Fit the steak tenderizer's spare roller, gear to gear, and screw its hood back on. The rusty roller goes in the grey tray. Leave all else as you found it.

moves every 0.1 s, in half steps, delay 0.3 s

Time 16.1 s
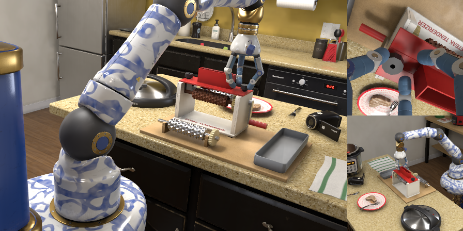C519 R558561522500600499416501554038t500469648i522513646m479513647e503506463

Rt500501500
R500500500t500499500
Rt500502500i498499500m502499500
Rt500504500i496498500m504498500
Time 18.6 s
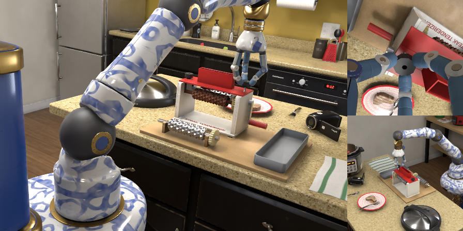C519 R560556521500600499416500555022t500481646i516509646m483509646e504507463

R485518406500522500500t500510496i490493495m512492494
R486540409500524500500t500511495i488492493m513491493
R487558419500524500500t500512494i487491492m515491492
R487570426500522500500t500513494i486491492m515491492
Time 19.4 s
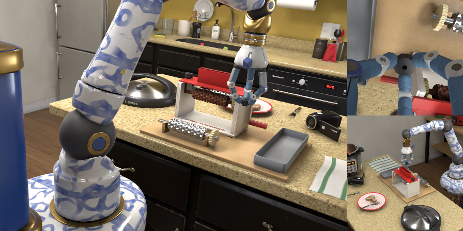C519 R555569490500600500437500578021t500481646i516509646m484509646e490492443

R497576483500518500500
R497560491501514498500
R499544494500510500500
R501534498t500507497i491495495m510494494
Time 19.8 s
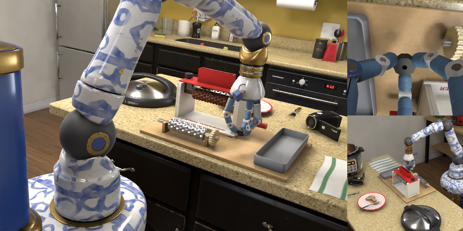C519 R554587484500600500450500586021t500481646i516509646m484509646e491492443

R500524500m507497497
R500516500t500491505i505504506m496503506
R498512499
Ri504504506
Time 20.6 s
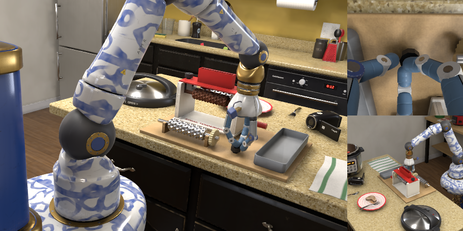C519 R554594483500600501454499589004t500482647i506502643m495502643e493493444

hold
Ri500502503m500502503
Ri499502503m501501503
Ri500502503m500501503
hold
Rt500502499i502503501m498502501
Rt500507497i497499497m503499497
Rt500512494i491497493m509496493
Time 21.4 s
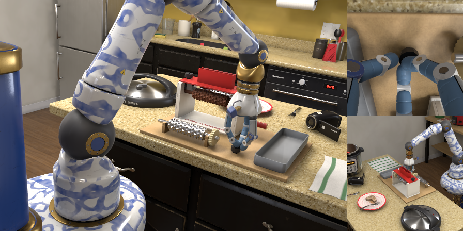C519 R554594484500600501454499589003t500482647i505500645m495500645e493493444

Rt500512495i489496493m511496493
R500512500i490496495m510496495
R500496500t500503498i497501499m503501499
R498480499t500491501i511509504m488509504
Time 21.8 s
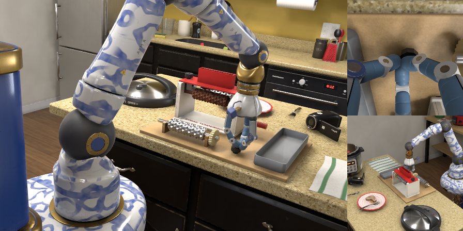C519 R554594483500600501454499589000t500487644i506498642m495498642e493494444

R500468500t500484502i521515504m479515504
R500468500t500484503i520514504m480515504
R500482500t500490501i513510502
R500494500
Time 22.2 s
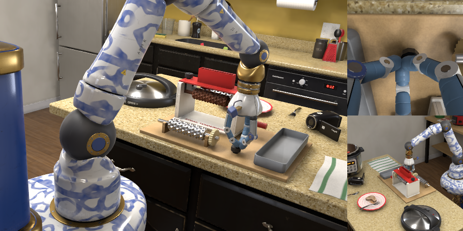C519 R554592483500600500454500589008t500484645i510502644m491502644e492493444

hold
Ri500501500m500501500
R499494502500502500500t500503500i497499500m503498500
R493466510500506500500t500504499i494497498m506497498
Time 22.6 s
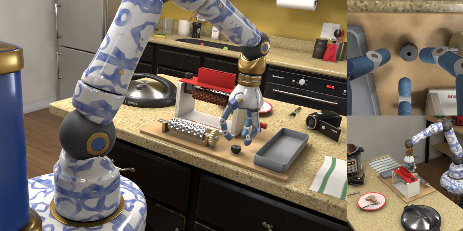C519 R554588483500600500454500589044t500470646i526514647m474515647e491492443

R488434521500510500500t500515494i480489491m520488491
R481418536500514500500t500502500i497498499m504498499
R475416548500516500500t500511496i487493494m514492494
R470420557500516500500t500494503i509505504m491505504
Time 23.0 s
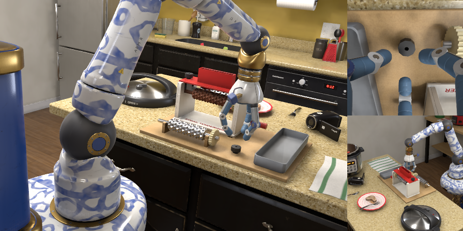C519 R552581485500600500457500590030t500476645i520511644m480511645e489491442

R465424561500516500500i507504504
R464428565500516500500
R462432568500516500500m495503502
R460436574500516500500
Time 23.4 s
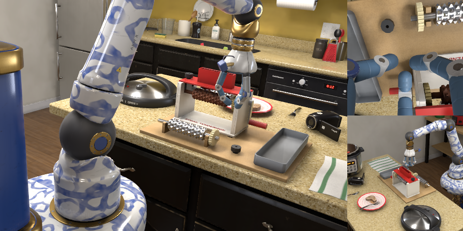C519 R546564497500600500468500595026t500477645i518510645m482510645e485490444

R459444576500516500500
R457448579502516501500
R455456583502516501500
R452464586502516501500
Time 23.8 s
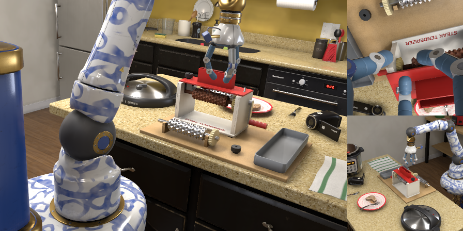C519 R538550512501600500480500598035t500474646i522512647m478513647e485492450

R451476588500516500500
R449492591500516500500
R450508589502516501500
R458532578502514501500
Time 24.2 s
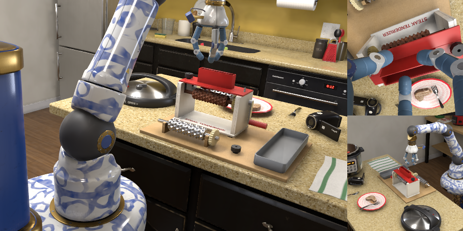C519 R528542529501600500491500600035t500474646i522512647m478513647e487498462

R466550562502512501500
R479554539500508500500
R491546518500504500500
R498526506
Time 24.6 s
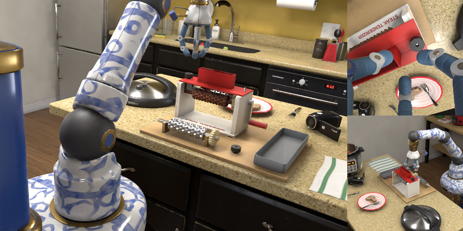C519 R519547546500600500502500600035t500474646i522512647m478513647e487506474

hold
hold
hold
R501520496502500501500e491490492
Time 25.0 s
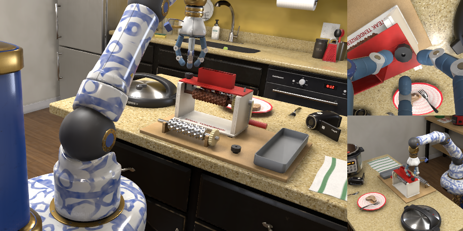C519 R517554549500600499504501600035t500474646i522512647m478513647e486507475

R502540494
R502540497
R503528499
R501516498
hold
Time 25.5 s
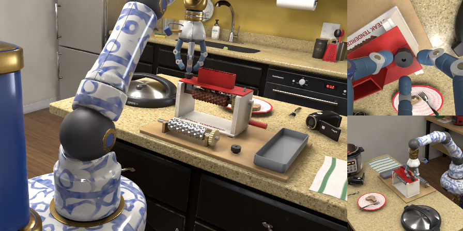C519 R517559548500600500504500600035t500474646i522512647m478513647e485505474

hold
hold
R508500484
R512500472
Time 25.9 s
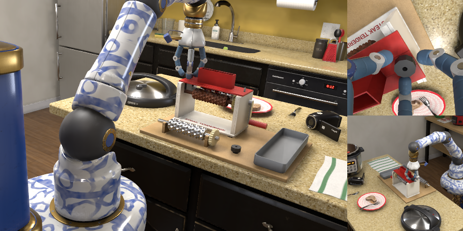C519 R518562548500600500504500600035t500474646i522512647m478513647e485505473

R489498476
R464498496i499499499
R463498526
R481500547
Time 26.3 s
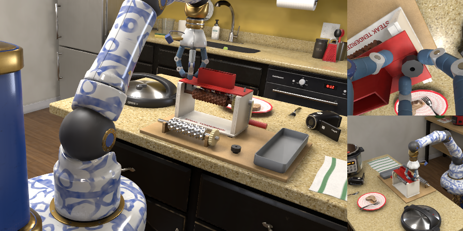C519 R519562544500600500504500600037t500474646i524514648m478513647e484502470

R507502550m509503498
R533502534m511503498
R549500499m504501499
R550502476m501500500
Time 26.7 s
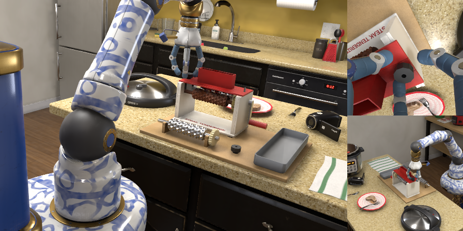C519 R514562550500600500504500600039t500474646i522513646m472512648e484506476

R520502458t500508498
R486498452m499500500
R462498467t500501500
R452500492t500499501i496493499
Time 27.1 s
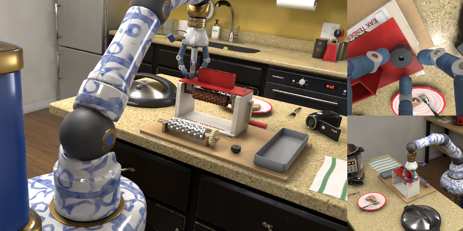C519 R522562549499600500504500600037t500473646i523515647m478513646e487506474

R461500527i497495499
R480500549500498500500i499498500
R507500550i500499500m510503499
R533500534m510500499
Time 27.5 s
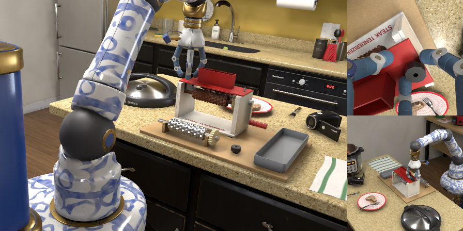C519 R515562544500600500505500600039t500475647i523514647m471511647e483502470

R550500500m504500500
R548502474t500507498m500499500
R520502458t500509497m499500500
R486498452t500503499
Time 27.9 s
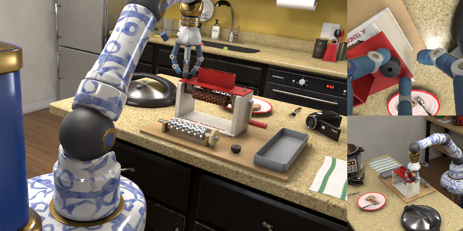C519 R517561552500600500504500600040t500466649i522513647m478513646e487509477

R462498467t500501500i499495499
R452500492t500499500i498490498
R462500525t500499500
R478500548i500499500
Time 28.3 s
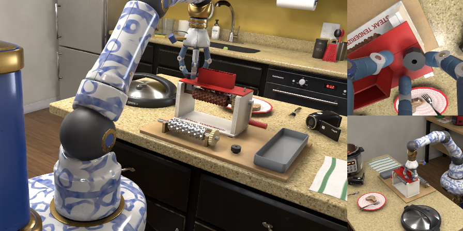C519 R519562544500600501504499600039t500475646i525520648m478513646e484502469

R507500550m508501499
R533502534m510500498
R549500499m504501499
R550502476m501501500
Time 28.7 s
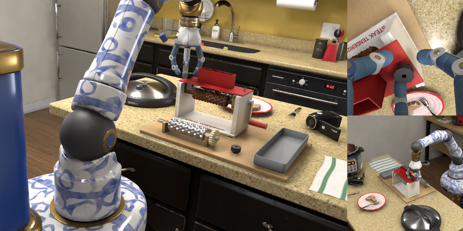C519 R514561550500600500504500600039t500474646i523512646m472512647e484506475

R519502460t500508498
R486498452t500503499
R462498467t500501500
R452500492t500499501i496493499
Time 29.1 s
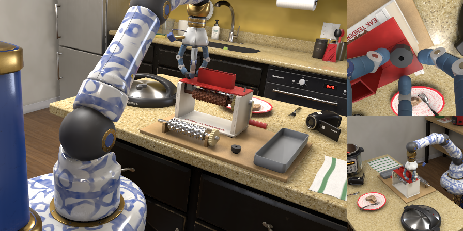C519 R522562549500600500504500600037t500473647i523514647m478513646e487506474

R461500527i497495499
R480500549i499498499
R508502549i500499500m510503499
R534500532m510500498
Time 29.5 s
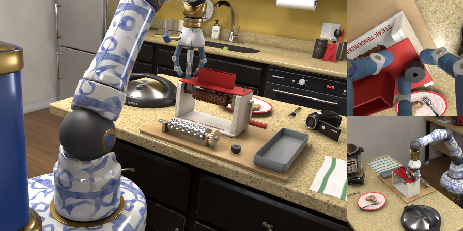C519 R515561544500600501504499600039t500474647i523514647m471511648e483502470

R549498499i500501500m504500499
R550502476t500507498m501500500
R519502460t500508497m499501500
R486498452t500503499
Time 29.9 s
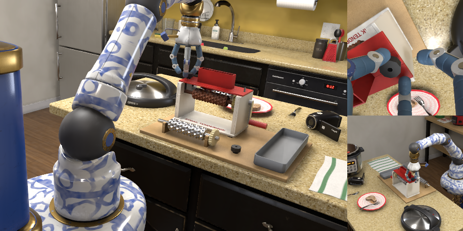C519 R517561552500600500504500600040t500466649i522512647m478512647e487509477

R462498467t500501500
R452500492t500499500i497492499
R461500527t500499500i498494499
R478500548i499498500
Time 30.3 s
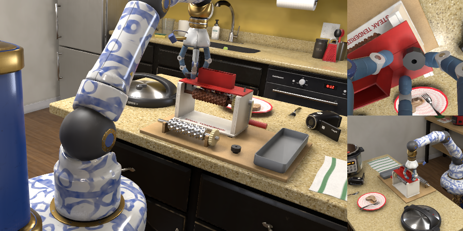C519 R519561544500600501504499600039t500475646i525521647m478513646e484502469

R508500549i500499500m510502499
R534500532m510500498
R549500499m504500499
R550502476t500507499m501500500
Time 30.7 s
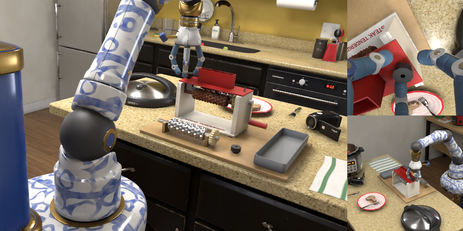C519 R514561550500600500504500600038t500474646i522513646m473513647e484506475

R520502458t500509498m499500500
R486498452t500503499
R462498467i500496500
R452500492t500499501i497492499
